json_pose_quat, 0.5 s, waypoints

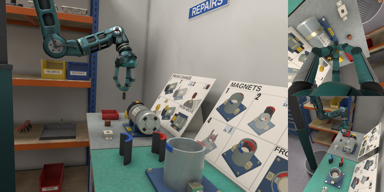R 321 -269 196, 0 0 -100, 22 97 0, 2, tips 0 -7 152, 10 5 152, -8 5 152. Base. Camera -402 -761 296, 87 47 -15, 49 -87 7
{"arm": {"position": [0.321, -0.269, 0.196], "rotation": [0.001, -0.112, -0.994, 0.000], "gripper": 0.002, "thumb": [0.000, -0.007, 0.152], "index": [0.010, 0.005, 0.152], "middle": [-0.008, 0.005, 0.152]}, "base": [0.000, 0.000, 0.000]}

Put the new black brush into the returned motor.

{"arm": {"position": [0.444, -0.269, 0.196], "rotation": [0.000, -0.112, -0.994, -0.001], "gripper": 0.000, "thumb": [0.000, 0.002, 0.148], "index": [-0.005, -0.002, 0.144], "middle": [0.007, 0.000, 0.144]}}
